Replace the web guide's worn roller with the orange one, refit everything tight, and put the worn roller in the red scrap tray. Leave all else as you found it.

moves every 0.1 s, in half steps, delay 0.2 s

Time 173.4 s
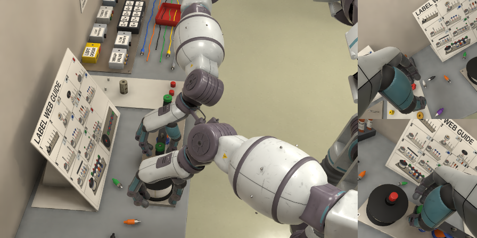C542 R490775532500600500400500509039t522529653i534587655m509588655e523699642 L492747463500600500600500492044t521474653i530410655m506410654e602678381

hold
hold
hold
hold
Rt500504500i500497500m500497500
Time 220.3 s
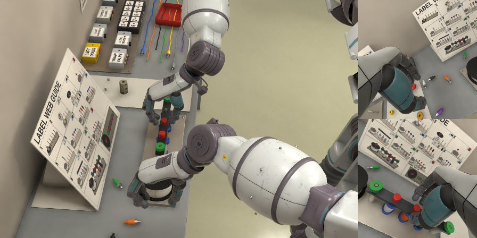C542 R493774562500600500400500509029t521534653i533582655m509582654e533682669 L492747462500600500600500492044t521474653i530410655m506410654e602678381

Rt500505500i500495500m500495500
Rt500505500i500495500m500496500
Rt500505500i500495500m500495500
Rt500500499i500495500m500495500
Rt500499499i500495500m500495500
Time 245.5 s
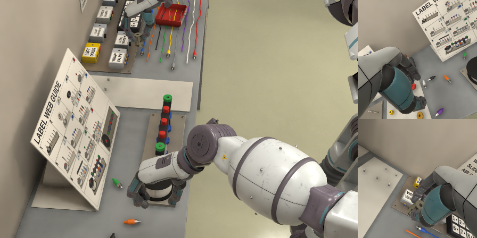C542 R470767669500600500400500509017t522541653i534575654m509581654e590672716 L492747462500600500600500492044t521474653i530410655m506410654e602678381

R533498610e569506519
R537502608e562506516
R534498609
R534498606
R534500609
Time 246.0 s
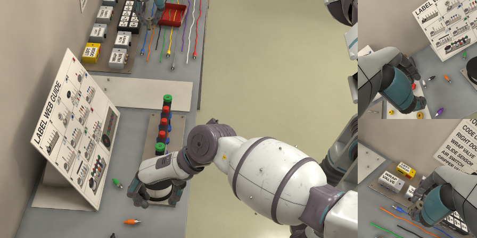C542 R479768698500600500400500509017t522541653i534575654m509581655e608673722 L492747463500600500600500492044t521474653i530410655m506410654e602678381

R534502609500500500500
R534500609
R534500609
R534500609500500500500
R534500609
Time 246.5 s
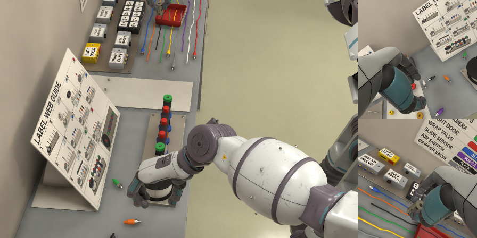C542 R488768726500600500400500509017t522541653i534575654m509581655e621676724 L492747463500600500600500492044t521474653i530410655m506410654e602678381

R533502603
R527510588e504498501
R521522570e496498499
R511534544e488500498
R507542521
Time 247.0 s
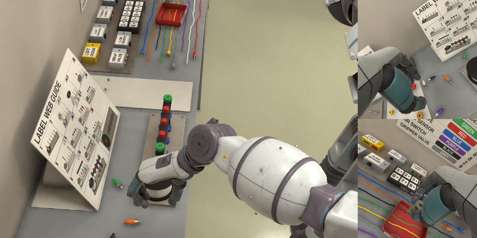C542 R496769751500600499400500509017t522541653i534575654m509581654e626677724 L492747463500600500600500492044t521474653i530410655m506410654e602678381

R502530507m499487495
hold
hold
hold
hold
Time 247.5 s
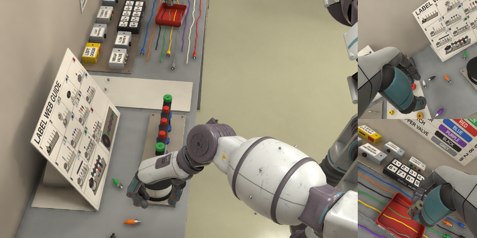C542 R498776756501600500400501509017t522541653i534575654m508580654e623678724 L492747463500600500600500492044t521474653i530410655m506410654e602678381

hold
R498518499
R500536497
R500550497
R500550500
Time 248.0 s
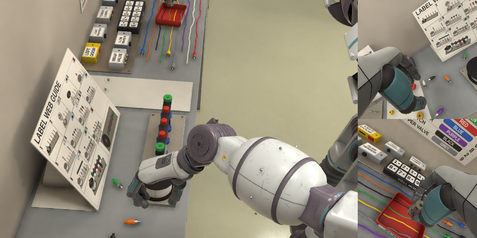C542 R498778755501600500400501509017t522541653i534575654m508580654e623678724 L492747462500600500600500492044t521474653i530410655m506410654e602678381

R500544500
R500536500
R500526500
R501520498
hold
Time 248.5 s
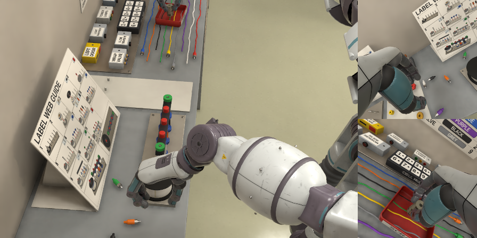C542 R498789755501600500400501509017t522541653i534575654m508580654e618680723 L492747463500600500600500492044t521474653i530410655m506410654e602678381

R500504500
hold
R500500500499500502500
hold
hold
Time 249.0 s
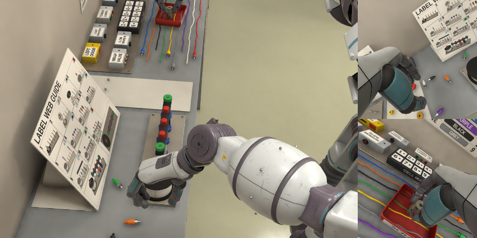C542 R498791755500600500400500509017t522541653i534575654m508580654e617681723 L492747462500600500600500492044t521474653i530410655m506410654e602678381

hold
R500502500
R498504499
R498506499
R500500500
hold
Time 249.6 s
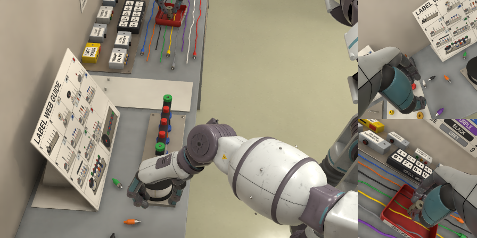C542 R498791755500600499400500509017t522541653i534575654m508580654e617681723 L492747462500600500600500492044t521474653i530410655m506410654e602678381

hold
hold
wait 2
Rt501515496i498494498m500491496
Rt500504499i499498499m500497499
Rt500499500i500501500m500501500
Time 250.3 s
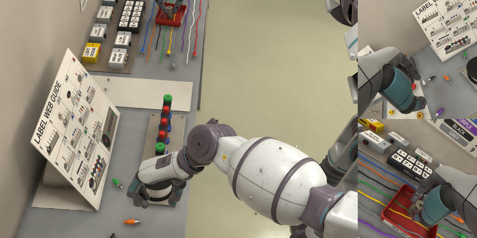C542 R498791755500600499400500509017t522541653i534575654m508580654e617681723 L492747462500600500600500492044t521474653i530410655m506410654e602678381

hold
Ri500501500m500501500
Rt500500499i500501500m500501500
Rt500498500i500504500m500503500
Rt500491500i500509500m500508500
Rt500488500i500512500m500510500
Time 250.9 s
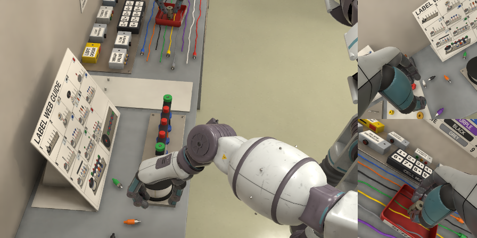C542 R498791755500600499400500509021t522538653i534577654m508582654e617681723 L492747462500600500600500492044t521474653i530410655m506410654e602678381

Rt500487500i500512500m500511500
Rm500506500
Rm501502500
Rm501499500
Rm500498500
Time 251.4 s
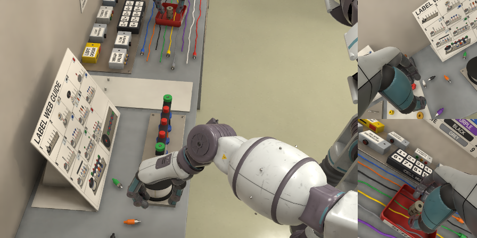C542 R498791755500600499400500509049t522524653i534592654m508595654e617681723 L492747462500600500600500492044t521474653i530410655m506410654e602678381

R500496500
R500476500
R500454500
R500432500
R503420500
R507416498
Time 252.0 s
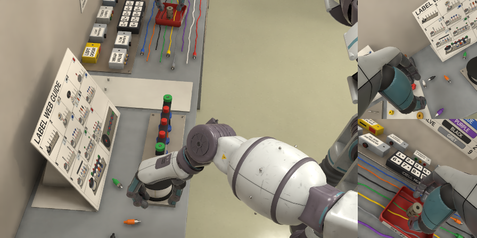C542 R497786755500600499400500509050t522522653i534593654m509593654e619680723 L492747463500600500600500492044t521474653i530410655m506410654e602678381

R514418498
R531422496
R549428496
R568438495
R576450494
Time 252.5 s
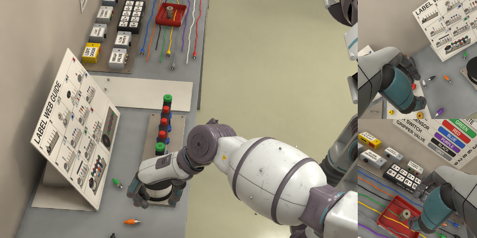C542 R501766755500600500400500509050t522522653i534593654m509593654e631678724 L492747462500600500600500492044t521474653i530410655m506410654e602678381

R566464494e572514493
R547478496e551514494
R521492499e524510499
R503494500
hold
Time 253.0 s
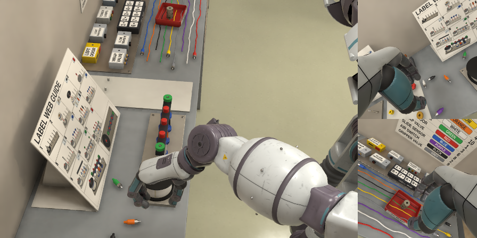C542 R517754753499600500400499509050t522522653i534593654m509593654e650681723 L493748462500600500600500492044t521474653i530410655m506410654e602679381

hold
hold
hold
R502500501
R502500501
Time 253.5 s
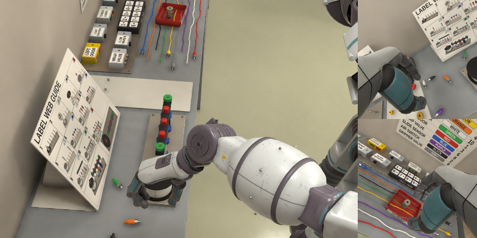C542 R517753753500600499400500509050t522522653i534593654m509593654e651681723 L492747462500600500600500492044t521474653i530410655m506410654e602679381

hold
hold
hold
hold
hold
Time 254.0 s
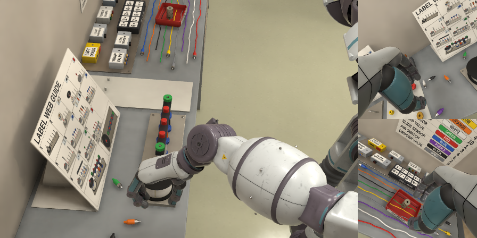C542 R518753753500600499400500509050t522522653i534593654m509593654e651681723 L492747462500600500600500492044t521474653i530410655m506410654e602679381

hold
hold
hold
hold
hold
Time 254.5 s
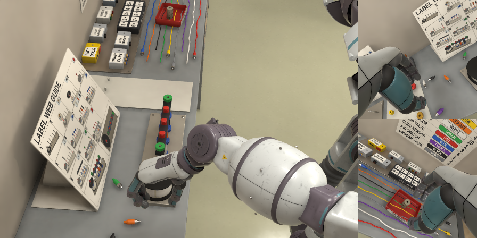C542 R518753753500600499400500509050t522522653i534593654m509593654e651681723 L492747462500600500600500492044t521474653i530410655m506410654e602679381

done
